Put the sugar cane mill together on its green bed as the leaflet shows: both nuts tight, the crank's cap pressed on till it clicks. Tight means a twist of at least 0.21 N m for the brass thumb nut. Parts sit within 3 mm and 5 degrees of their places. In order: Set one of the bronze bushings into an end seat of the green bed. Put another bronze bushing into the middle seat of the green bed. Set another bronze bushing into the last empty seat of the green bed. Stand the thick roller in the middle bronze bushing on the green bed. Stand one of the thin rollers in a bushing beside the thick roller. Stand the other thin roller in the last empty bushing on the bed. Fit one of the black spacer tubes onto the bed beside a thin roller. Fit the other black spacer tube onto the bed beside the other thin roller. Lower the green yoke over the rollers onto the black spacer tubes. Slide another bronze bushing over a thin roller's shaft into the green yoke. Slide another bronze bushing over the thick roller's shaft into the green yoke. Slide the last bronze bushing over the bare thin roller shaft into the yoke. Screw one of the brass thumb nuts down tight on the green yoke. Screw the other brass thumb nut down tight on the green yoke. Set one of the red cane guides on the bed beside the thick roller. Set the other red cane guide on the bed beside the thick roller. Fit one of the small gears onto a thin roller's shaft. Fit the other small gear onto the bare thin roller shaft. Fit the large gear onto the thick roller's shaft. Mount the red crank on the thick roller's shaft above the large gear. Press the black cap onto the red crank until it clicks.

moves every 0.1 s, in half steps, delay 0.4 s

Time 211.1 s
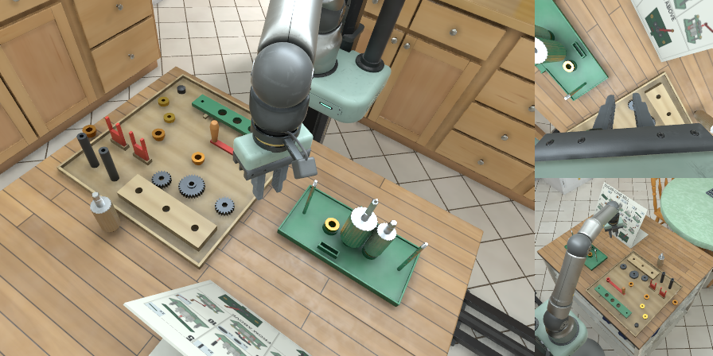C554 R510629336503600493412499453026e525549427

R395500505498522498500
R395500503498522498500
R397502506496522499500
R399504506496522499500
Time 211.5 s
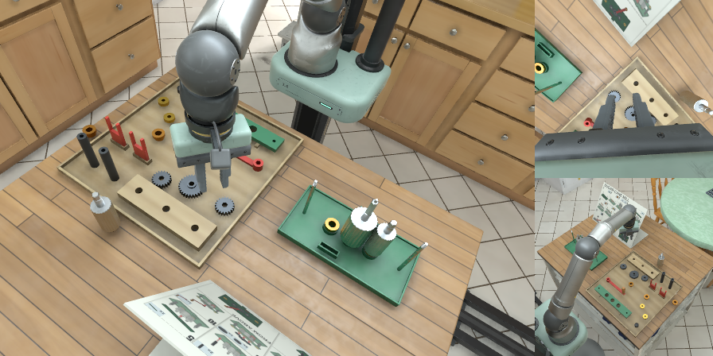C554 R487629337502600491405499469026e517553426

R397514504498522500500
R399526504498522500500
R411534505498520502500
R424540505498516502500
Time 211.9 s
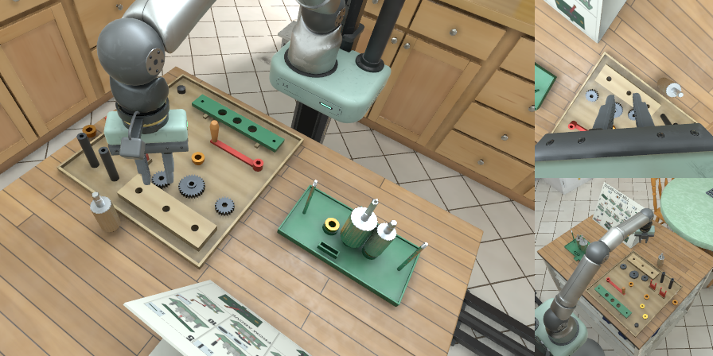C554 R464629339502599489401500486026e507561424

R449542502498510502500
R471536500498506500500
R488518500
R496508499
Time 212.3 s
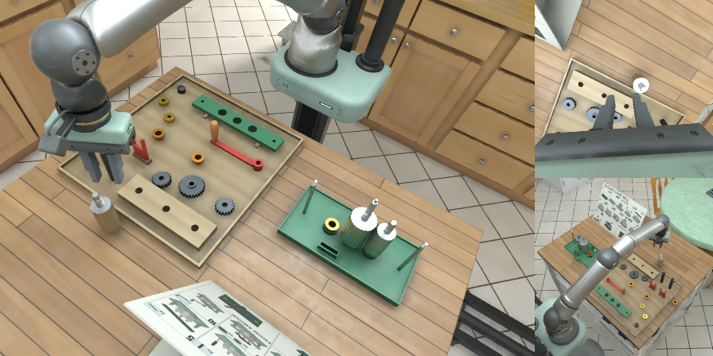C554 R442633340500599487400500502026e496573420

hold
hold
R500524500
R502548500500500502500
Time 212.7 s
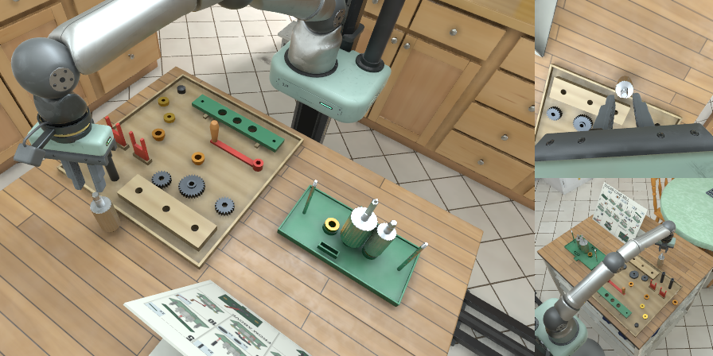C554 R434641340500599486400501508026e492581419

R500554500
R500546500
R500536500
R500524500
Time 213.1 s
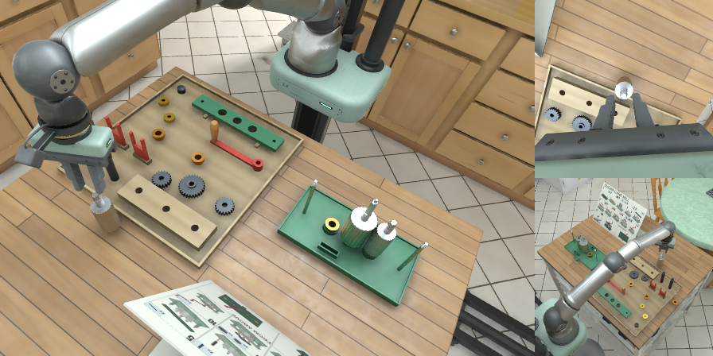C554 R435643340499599486400501508026e492581419

R500512500
hold
hold
hold
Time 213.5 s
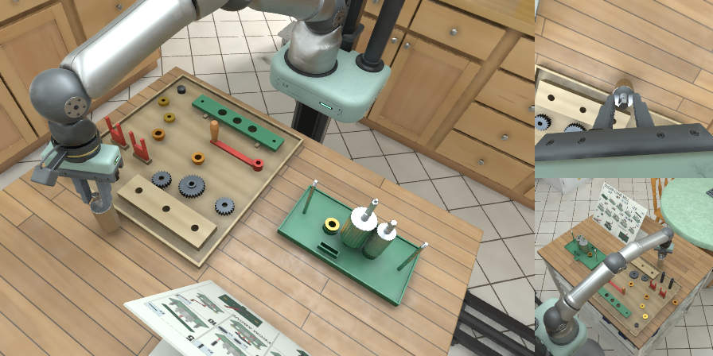C554 R435653340499599486400500508026e491582419

R500500500502500500474
hold
R500500498500500500500
hold
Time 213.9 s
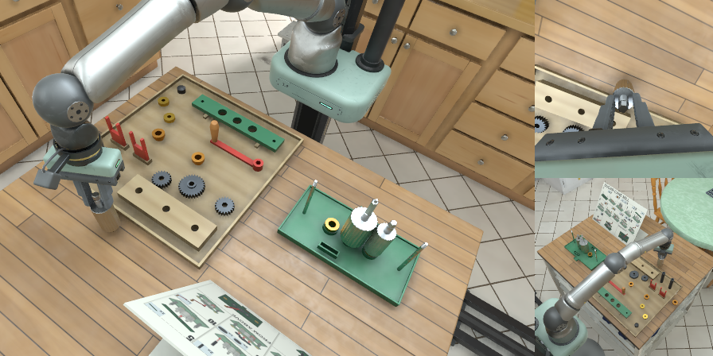C554 R435655340499599486400500508026e491582419

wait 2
R506470499
R514438501500504500500
R536412501498516502500
R556404503498528500500
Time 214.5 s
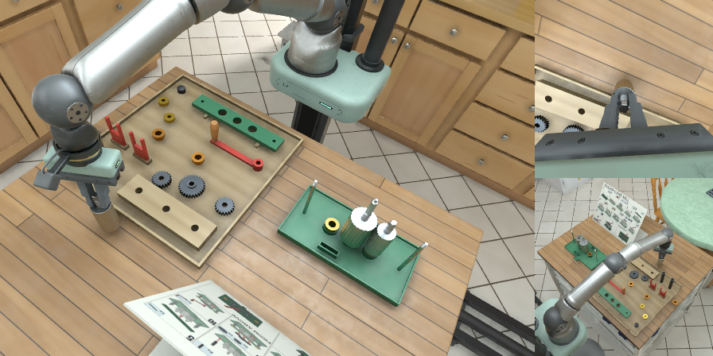C554 R435655340499599487400500508014e491583418

R568404506500532500500
R572410506500532500500
R575416505500534500500
R578422506500536500500
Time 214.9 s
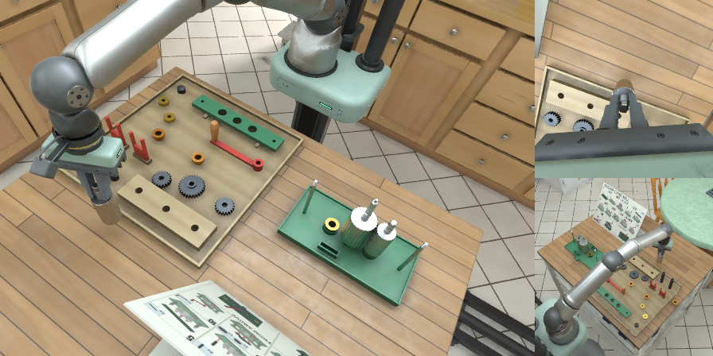C554 R439645340498599487401500513014e495576420

R590446508500540500500
R600472508498546500500
R607488507500548500500
R607492507500548500500
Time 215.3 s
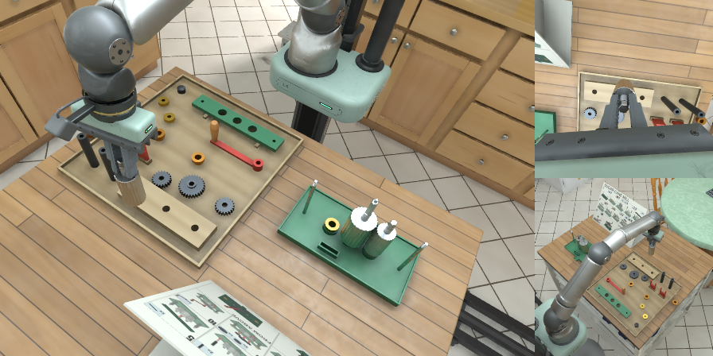C554 R454626341495599488407500538014e507560424

R609494508500550500500
R608494510500550500500
R609494508500548500500
R609494508498548500500
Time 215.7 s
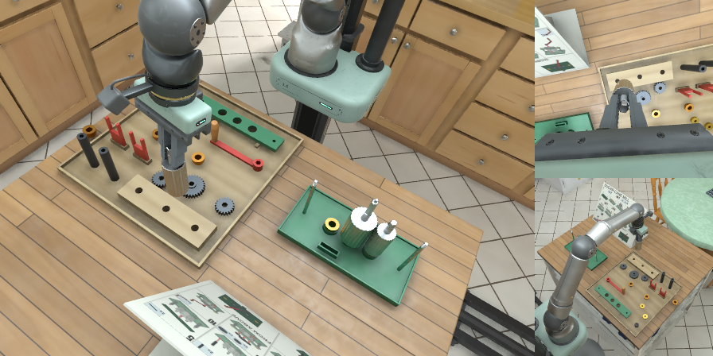C554 R476619343490599490425500566014e523549428

R608496510498550500500
R608496510500550500500
R609494508500548500500
R609494508500548500500
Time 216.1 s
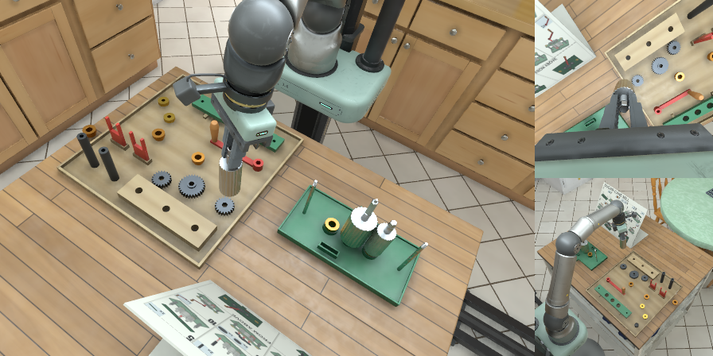C554 R500619344487599494455499589014e536543432

R608496510500550500500
R606502509500548500500
R586528507500538500500
R560558504500528500500
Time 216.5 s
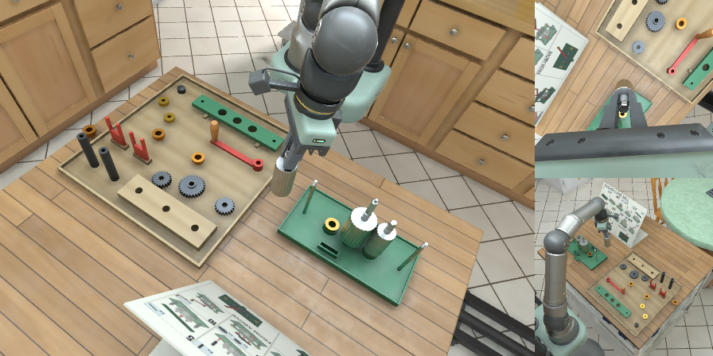C554 R524619346485599499491500600014e547541434

R528580502
R508584502500504500500
R500568502
R500548500
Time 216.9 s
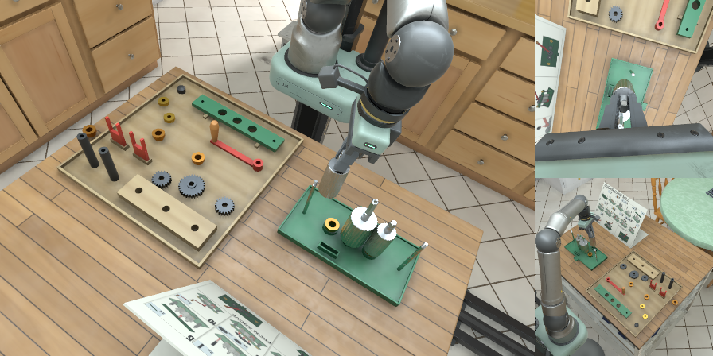C554 R546622348486599504525500597014e556542433

R500522500
hold
R500494502
hold
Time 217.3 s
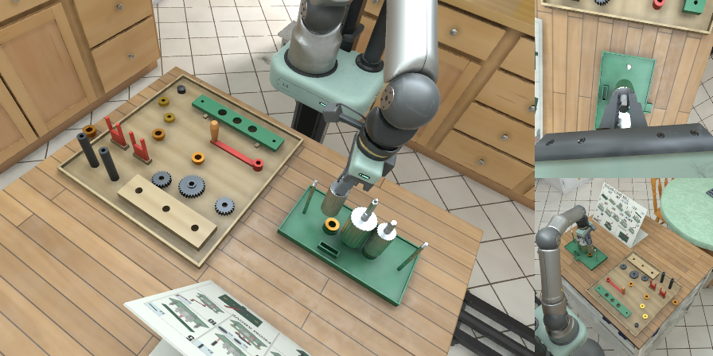C554 R550640348486599505532500595014e558545428

hold
R504496499
R509496496
R511498494
R511498494
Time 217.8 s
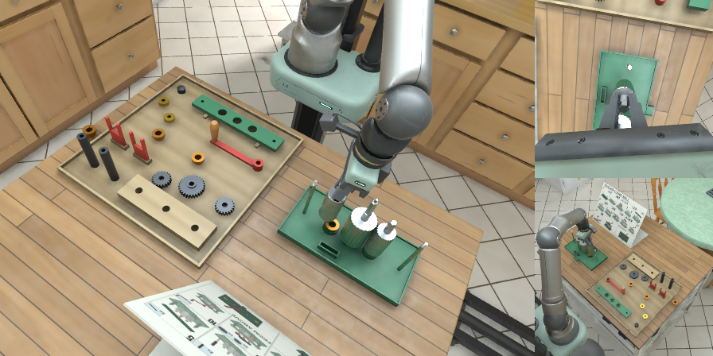C554 R550644348486599505531500595014e558546427

R509496496498500498500
R509496496
R509498496
R507502495
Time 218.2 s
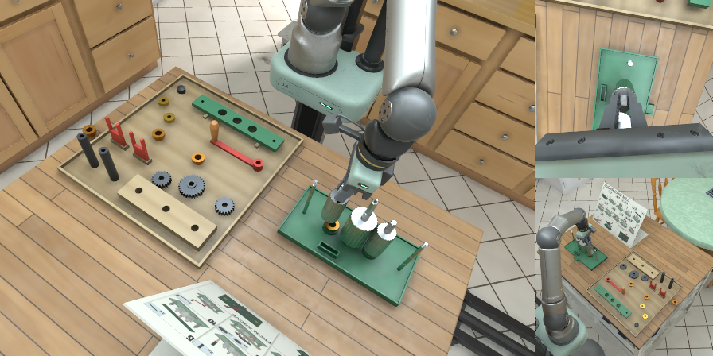C554 R551644347486599505531500595014e559547426

R502504498
R500506502
R500506502
R500506500
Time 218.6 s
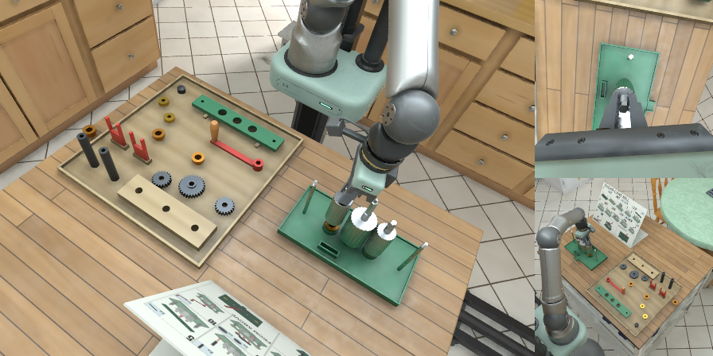C554 R553645346487599504531500595014e559547425

R500504500
R500504500
R502506500
R500506500
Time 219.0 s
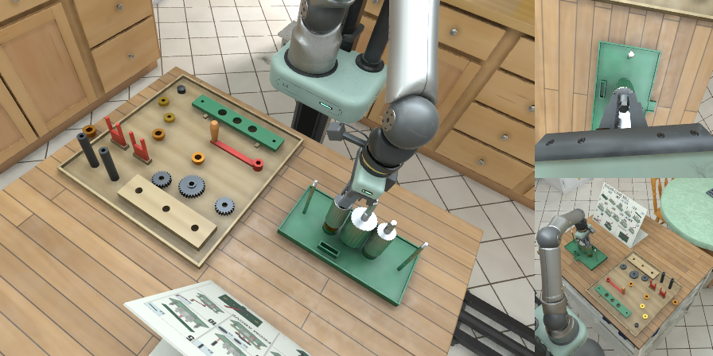C554 R554647346487599504531500595014e560548424

R500506500
hold
hold
R500504502500500500517
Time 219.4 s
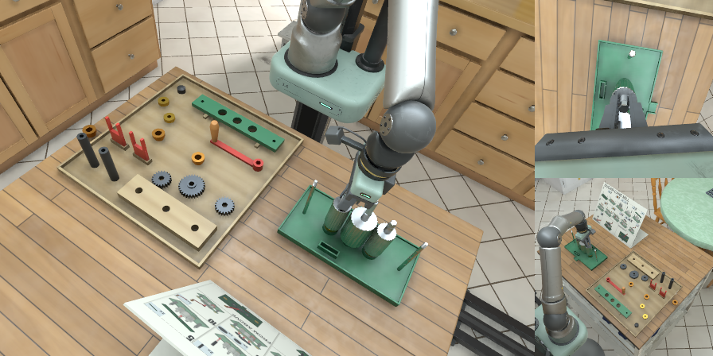C554 R554649346487599504531500595014e560549423

hold
hold
hold
hold
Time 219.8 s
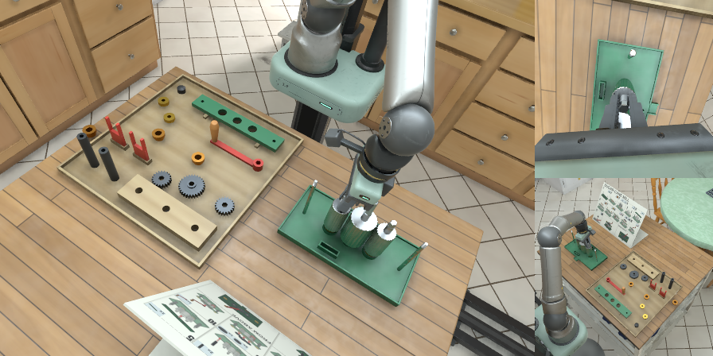C554 R554650346487599504531500595014e560549423

hold
R491474502
R474450505500498500500
R445450511500496498500
R417466516501494496500
R402484519499492496500
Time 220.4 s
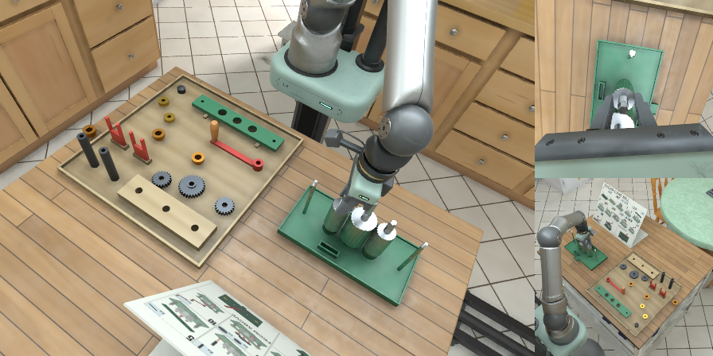C554 R554651346487599504531500595031e560549423

R398494522498492498500
R398498520500492498500
R398500520501492496500
R398500520501492496500
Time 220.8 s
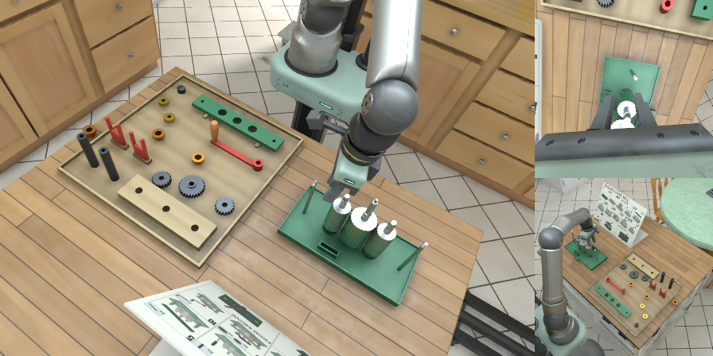C554 R542641348488599504529500596031e554545428

R398500522498492498500
R398500520498492498500
R398500520500492498500
R398500520500492498500
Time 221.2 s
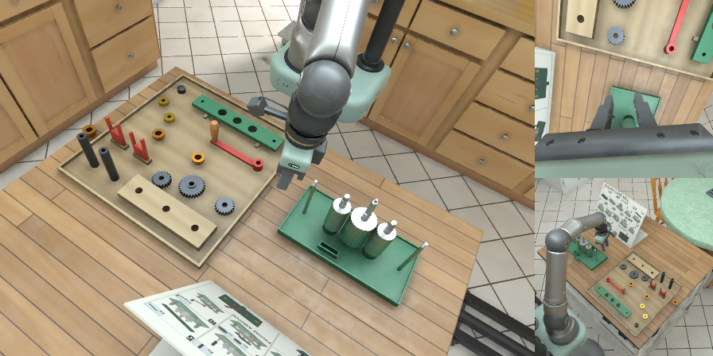C554 R520641353491600503523499597031e545543430

R398500522498492498500
R398500522498492498500
R398500522500492498500
R398500520501492496500
